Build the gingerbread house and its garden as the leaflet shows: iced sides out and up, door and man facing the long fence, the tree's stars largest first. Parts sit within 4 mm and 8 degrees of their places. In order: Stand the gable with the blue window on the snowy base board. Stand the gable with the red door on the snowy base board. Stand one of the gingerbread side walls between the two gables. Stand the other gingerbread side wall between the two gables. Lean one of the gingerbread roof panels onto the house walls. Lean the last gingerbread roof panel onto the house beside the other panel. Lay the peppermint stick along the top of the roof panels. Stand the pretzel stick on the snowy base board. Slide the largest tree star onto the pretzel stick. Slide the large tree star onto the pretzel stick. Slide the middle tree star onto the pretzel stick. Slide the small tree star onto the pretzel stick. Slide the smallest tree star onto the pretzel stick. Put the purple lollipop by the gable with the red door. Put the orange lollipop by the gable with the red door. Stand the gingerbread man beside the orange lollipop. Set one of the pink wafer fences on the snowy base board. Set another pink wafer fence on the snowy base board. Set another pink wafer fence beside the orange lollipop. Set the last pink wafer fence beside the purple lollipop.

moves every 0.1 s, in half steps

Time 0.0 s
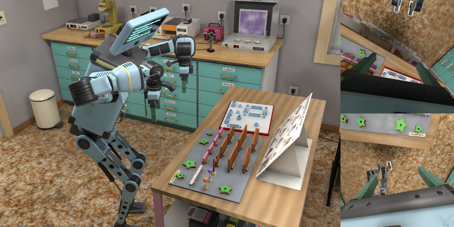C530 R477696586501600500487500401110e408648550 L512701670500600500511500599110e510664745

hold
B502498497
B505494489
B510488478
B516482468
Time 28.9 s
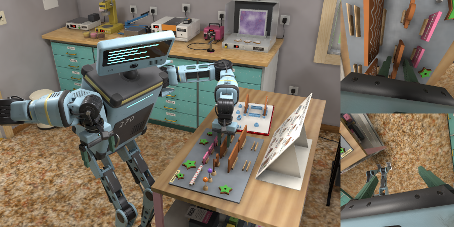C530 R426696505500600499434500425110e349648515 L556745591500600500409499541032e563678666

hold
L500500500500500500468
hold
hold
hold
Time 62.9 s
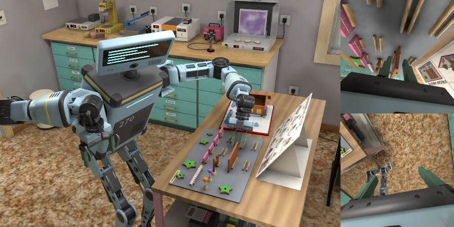C530 R426696505500600499434500425110e349648515 L571743585479585451591500460030e561682684

L502508499
L500502500
hold
L500500500500500500470
hold
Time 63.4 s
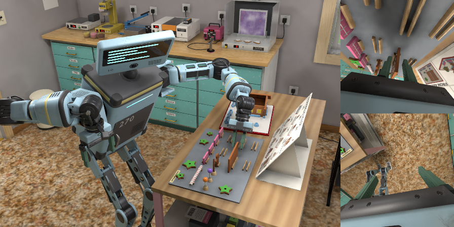C530 R426696505500600499434500425110e349648515 L571744585479585451591499460022e561683684

hold
hold
hold
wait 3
L500484500
L501466502
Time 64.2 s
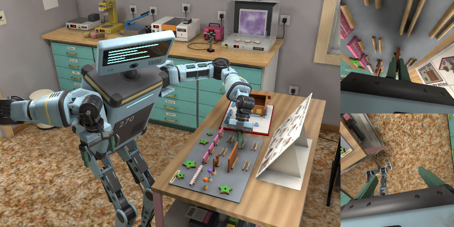C530 R426696505500600499434500425110e349648515 L571743585479585451591500460007e561682684

L504456516498492505500
L508456536496484510500
L512464556493476514500
L515474567492472516500
L516482571492470518500
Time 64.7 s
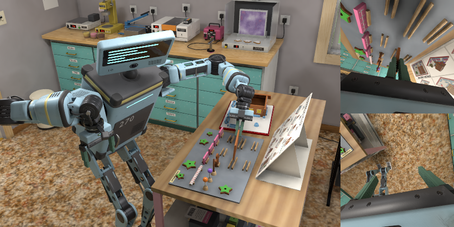C530 R426696505500600499434500425110e349648515 L573733596480580444597507475007e557681698

L516486571493468520500
L517488573491468521500
L517488573490468519500
L517488573492468518500
L519488572492468518500
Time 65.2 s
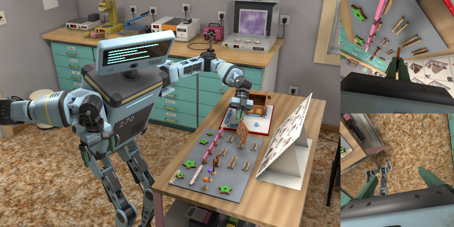C530 R426696505501600499434500425110e349648515 L578729616485572432597524505007e546684718

L519488572492468518500
L519488572492468518500
L519488574492468518500
L519490574490468519500e448512543
L518490575490468519500e449514538
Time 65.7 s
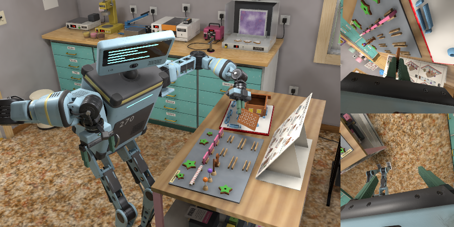C530 R426696505500600499434500425110e349648515 L584726637495565424585543531007e532687733

L518488575492470518500e451512533
L519486574492470518500e453510528
L521490573492468518500e455510527
L522490575492468518500e456510524
L520488576492468518500e457508522
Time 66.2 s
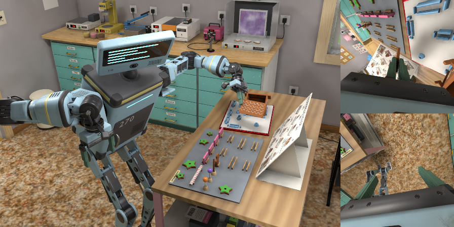C530 R426696505500600499434500425110e349648515 L589723658508559420563559550007e519690741

L519488574492468518500e461502520
Re500500500 L519490574492468518500e464486517
L519492574492468518500e469470515
L519492572492470516500e470466512
L518496564493474514500e480470508
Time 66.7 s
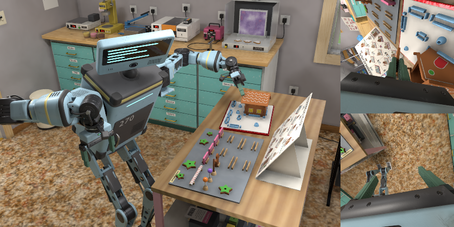C530 R426696505501600499434500425110e349648515 L595720679522555420535572559007e509685746

L513502553495478513500e483476505
L511508537495484509500e488480503
L505518522498490505500e498492501
L504510509e498490501
L501506502e502490499
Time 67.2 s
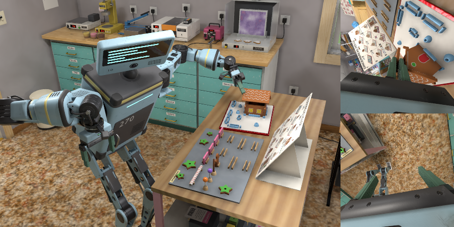C530 R426696505501600499434500425110e349648515 L597723688529554421521577561007e507680746

L500502500500500500500
L500500500
hold
hold
hold
L500502500
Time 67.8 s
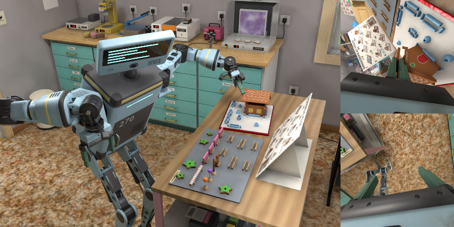C530 R426696505500600499434500425110e349648515 L597723688529555421521577561007e507680746

L499506498
L501508497e506492498
L502510499498502501500e509490496
L500510500e507494497
L498510501e506496498
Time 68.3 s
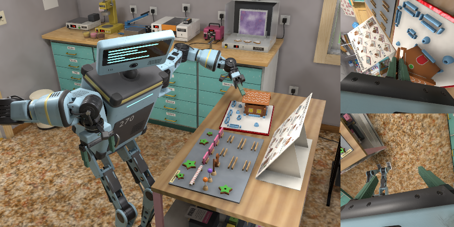C530 R426696505500600499434500425110e349648515 L597726687528554421521577560007e508678746

L498510501e506494498
L500510500e506494498
L500510500e507494497
L500510500e507494497
L500510500e507494497
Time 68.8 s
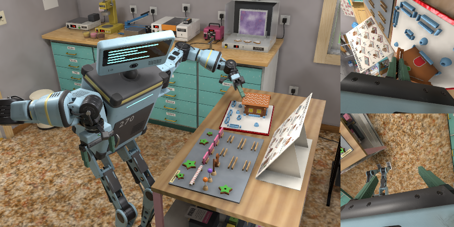C530 R426696505500600499434500425110e349648515 L597728687528554421521577560007e509676745

L500510500e507494497
L500508500e506496498
L500504500
hold
hold
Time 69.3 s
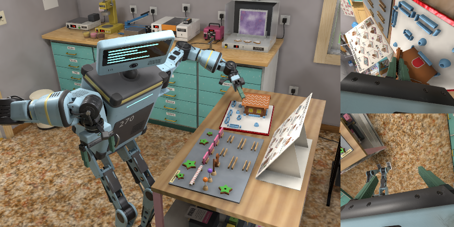C530 R426696505500600499434500425110e349648515 L597730687528554421521577560007e510675745

L500500500500500500514
L500500500500500500513
hold
hold
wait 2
L496494510
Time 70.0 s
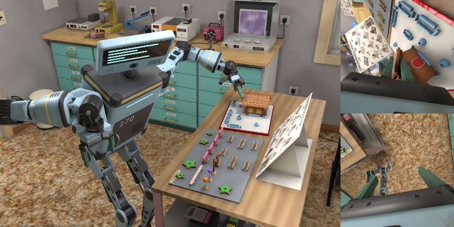C530 R426696505500600499434500425110e349648515 L597730687528554421521577560020e510675745

L491484521
L488474535
L485466543500500500516
L485448526499502498500
L487430499496508495500e483472500
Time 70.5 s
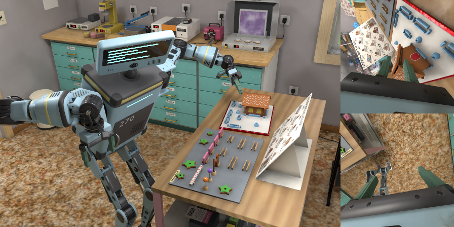C530 R426696505500600499434500425110e349648515 L594721695528554420522577560037e504672746

L473424470488520486500
L454428452481534475500
L441446444476542469500
L435470440476544467500
L433488437473546466500e496548506
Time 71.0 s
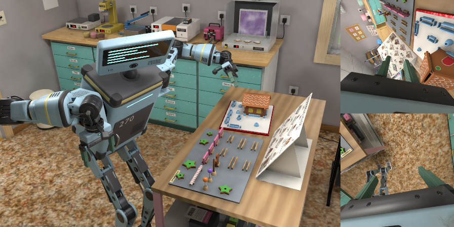C530 R426696505500600499434500425110e349648515 L581705683511534407555576535036e500674748

L431496437473546466500e505550502
L432502439473546466500e513546499
L431508442475546465500e522540495
L433510443475546465500e531530492
L433512443476546467500e540528486
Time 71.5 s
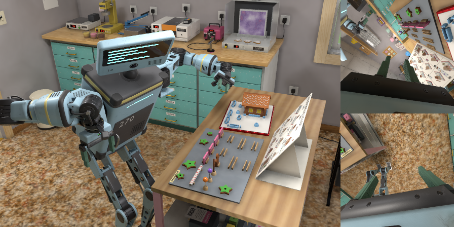C530 R426696505500600499434500425110e349648515 L562706666477512403583554487036e504686747

Re500500500 L434512445476546467500
L436512444475546465500e551516481
L440512443475544465500e557510477
L442518444476544467500e561508469
L443516445475546465500
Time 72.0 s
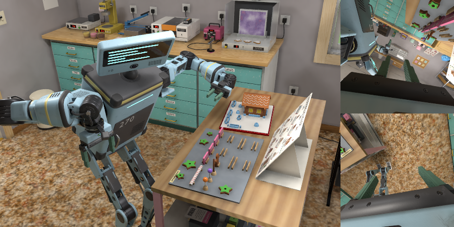C530 R426696505500600499434500425110e349648515 L544710651440504420579517442036e519690741

L447518444475546465500
L451518442476544467500
L453520444475544465500
L455520443475544465500
L459520441475544465500e576478421
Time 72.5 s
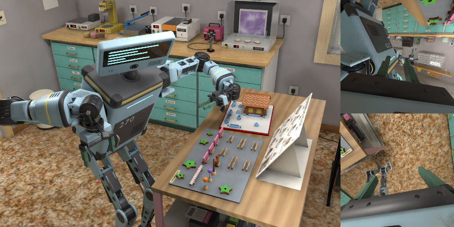C530 R426696505500600499434500425110e349648515 L530715635414513451546477414036e540687725

L462522440475544465500e572474412
L468522437477544464500
L471524439477544464500
L474522435475544465500
L477522434476544467500
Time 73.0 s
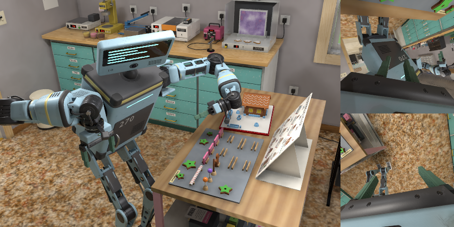C530 R426696505500600499434500425110e349648515 L521722617408536484495449414036e557681699

L481522432475544465500
L486524430475544465500e524478389
L490524428475544465500e514472386
L493524425475544465500
L498522421473544466500
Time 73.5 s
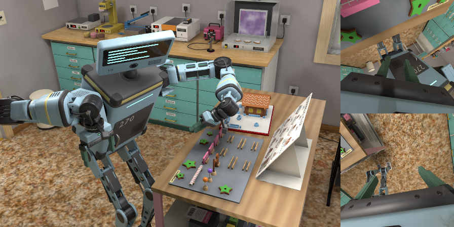C530 R426696505500600499434500425110e349647515 L518728597424564509443442442036e562675667

L501524422475544465500
L502522419475544465500
L503522419475544465500
L503522417475544465500
L505520416473544466500
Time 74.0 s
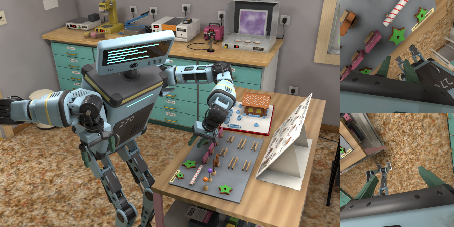C530 R426696505500600499434500425110e349648515 L518734575456588518410458487036e557671639

L504520414473544466500e462478423
L505520416475542465500
L505520418475540465500
L505520429477536470500
L504520440482530477500
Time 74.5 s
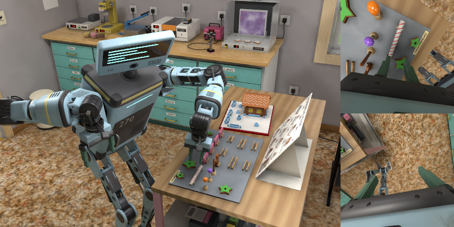C530 R426696505500600499434500425110e349648515 L519740552491599506405490531036e546668620

L503524460487520484500
L502524478492512490500
L503516490
L501506497
L500502500
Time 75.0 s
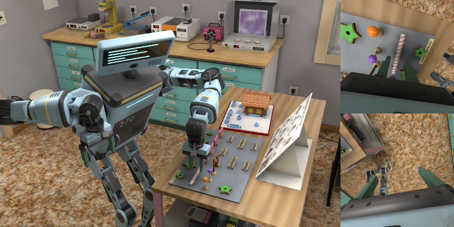C530 R426696505500600499434500425110e349648515 L519744546500600500409499541036e543669616

hold
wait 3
L501506502
L499514503
L500526504499500498500
L500536504
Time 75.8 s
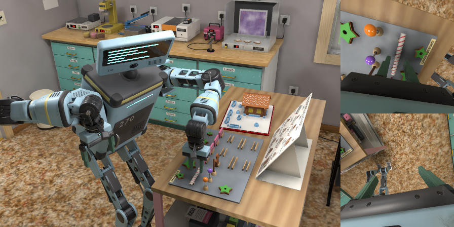C530 R426696505500600499434500425110e349648515 L519747547500600500409500541036e544671616

L499534503
L498528501
L500518500
L500510500
hold
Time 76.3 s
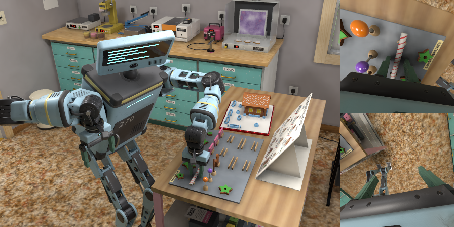C530 R426696505500600499434500425110e349648515 L519754547500600500409500541036e544675615

hold
L500498500498500501464
hold
hold
hold
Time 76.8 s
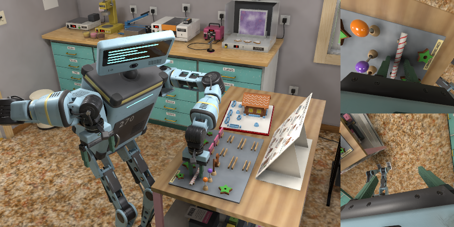C530 R426696505500600499434500425110e349648515 L519754547500600499409500541036e544674616

hold
hold
hold
hold
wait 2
L500488500
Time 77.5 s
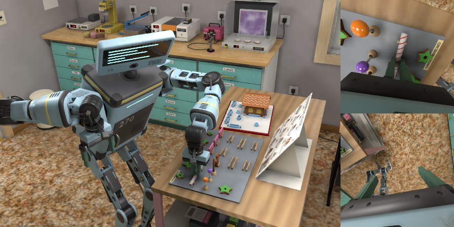C530 R426696505500600499434500425110e349648515 L519754547500600499409500541013e544674616

L500474500
L501458502
L505446507500498500500
L517428521500492500500e512452530
L529420538502486499500e518444549
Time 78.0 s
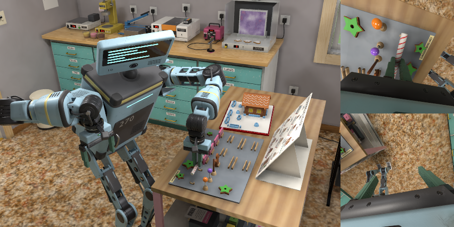C530 R426696505501600499434500425110e349648515 L521738550500600499407501537013e545667620

L541428557500480500500e527450567
L550444575503476501500
L557458582503474501500
L559474586502472499500
L560484588500470500500
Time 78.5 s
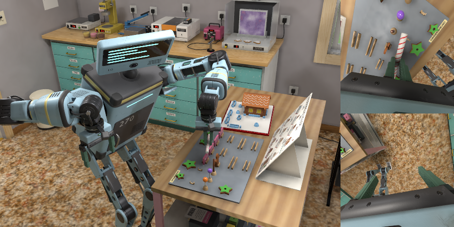C530 R426696505501600499434500425110e349648515 L536726571500600499401501514013e554657642

L562488589500468500500e521492599
L563490591502470499500e514494598
L560490590502470499500e510500598
L562490589500470500500e505506597
L562492589501470502500
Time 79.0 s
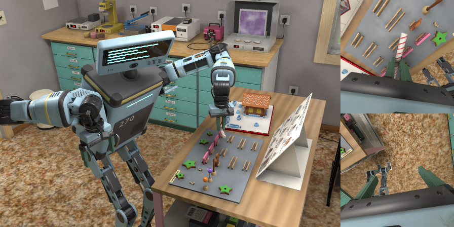C530 R426696505501600499434500425110e349648515 L553723596500600499401500484013e558657670

L560492590503470501500
L562490589502470499500
L562490589502470499500
L562492589502470499500
L562492589502470499500
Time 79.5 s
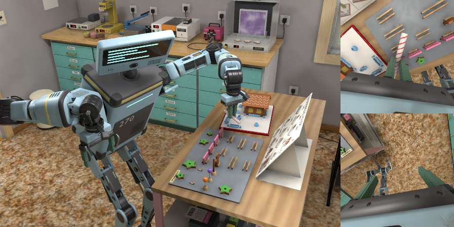C530 R426696505501600499434500425110e349648515 L570721621500600499410500457013e556664695

L562490589502470499500
L560490590500470500500
L560490590500470500500
L562492589502470499500
L562490589502470499500
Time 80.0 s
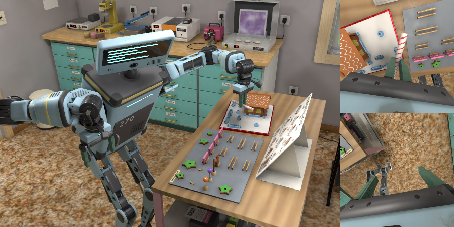C530 R426696505501600499434500425110e349648515 L588719646500600499426499433013e549672711

L562490589501470497500
L562490589501470497500
L562490589502470499500
L562490587502470499500
L561492585502470499500
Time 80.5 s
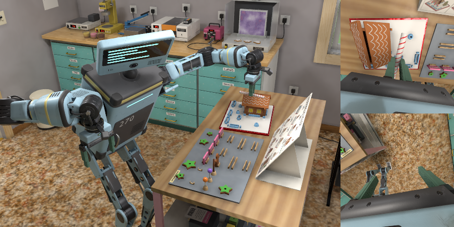C530 R426696505500600499434500425110e349648515 L605716671500600500449500414013e546677718

L558492584502472499500
L552496574502476499500
L544502560501480497500
L531510539501486497500
L517516521500492500500
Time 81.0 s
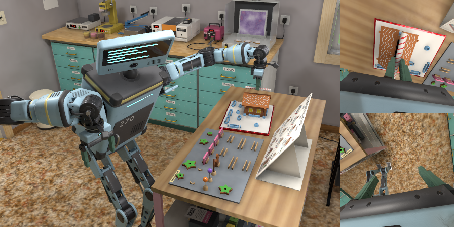C530 R426696505500600499434500425110e349648515 L616717688500600500466500406013e546677717

L507514508
L503506501
hold
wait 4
L500502500
L498506501
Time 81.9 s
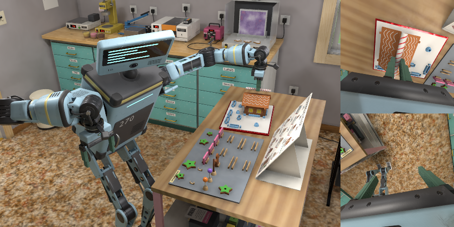C530 R426696505500600499434500425110e349648515 L616719688500600500467500406013e546677717

L496508502499500498500
L496510502
L498510501
L498510501
L498508501500498500500
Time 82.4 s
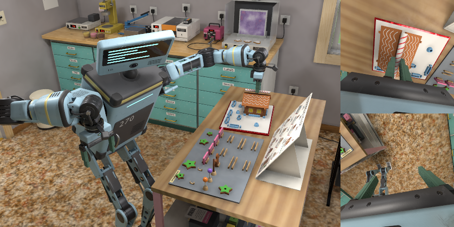C530 R426696505500600499434500425110e349648515 L616721688501600500467500406013e545678718

L498508501
L498510501
L500510500
L500508500
L500508500
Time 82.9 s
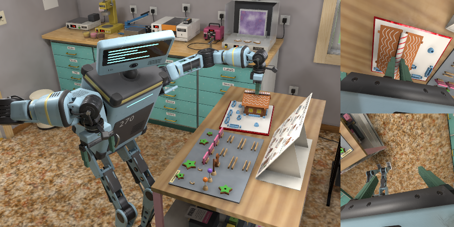C530 R426696505500600499434500425110e349648515 L616724688501600499468500405013e545679719

L500508500
hold
hold
L500502500499500498514
L500502500499500498511
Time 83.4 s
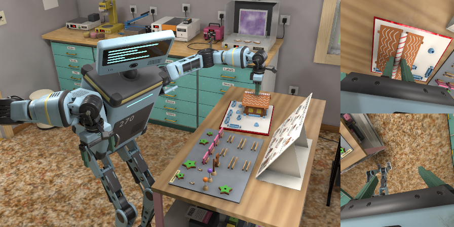C530 R426696505500600499434500425110e349648515 L615725689501600499468500405027e545679719

L500502500
hold
hold
hold
L500484500
L498470496500500500510
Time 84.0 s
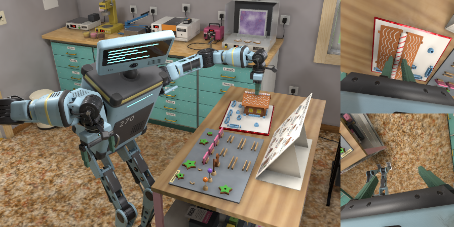C530 R426696505500600499434500425110e349648515 L616722688502600499468500405026e545679719

L490462480
L478464462
L465478435500502500500
L454494415
L450504408
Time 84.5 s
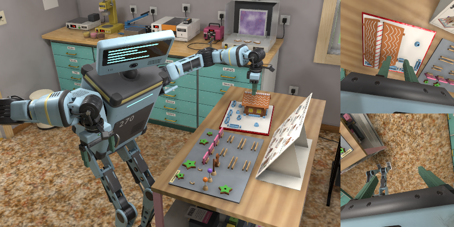C530 R426696505500600499434500425110e349647515 L607716672502600499467500406034e545678718

L449506406500502500500e508486484
L447508407e511482480
L449508406498502501500e515482474
L447510407499502503500
L448506405
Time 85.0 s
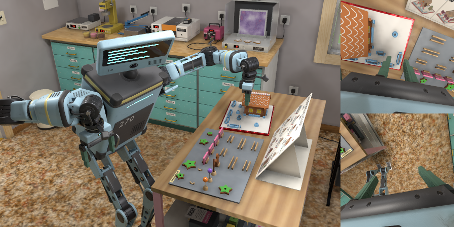C530 R426696505500600499434500425110e349648515 L592719647501600500465500406034e549674712

L448508405498502501500
L449508406
L449508406500502500500e522472443
L447508407501502502500
L447508407
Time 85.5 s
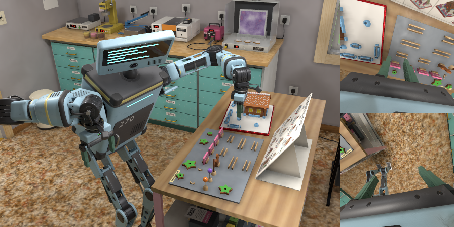C530 R426696505500600499434500425110e349648515 L578721621501600500464501407034e556667696

L449508406498502501500
L449508406
L448508409498502501500e512482417
L449508406e507480411
L449508406500502500500e502484410
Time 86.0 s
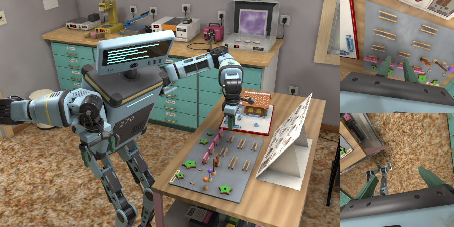C530 R426696505500600499434500425110e349648515 L563723595501600500462500407034e560663674

L449508406e498490406
L449506406498502501500e493492408
L449506406
L450508408500502500500
L450508408500502500500
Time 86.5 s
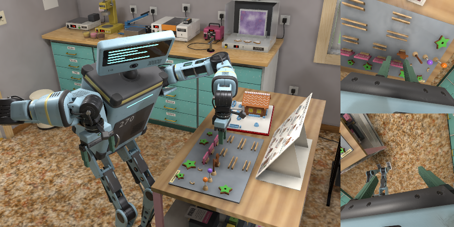C530 R426696505500600499434500425110e349648515 L549725569501600500461500408034e557661647

L452510414500502500500
L459512426498502501500
L467514440498502501500
L477518460
L486520477
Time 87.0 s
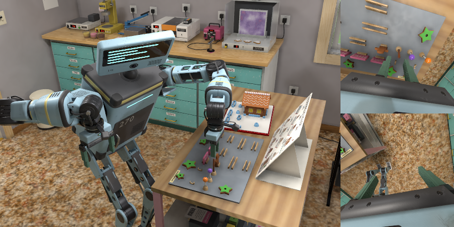C530 R426696505500600499434500425110e349648515 L539729552500600500459500409034e550664628

L496514491
L499506498
hold
hold
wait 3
L500508500
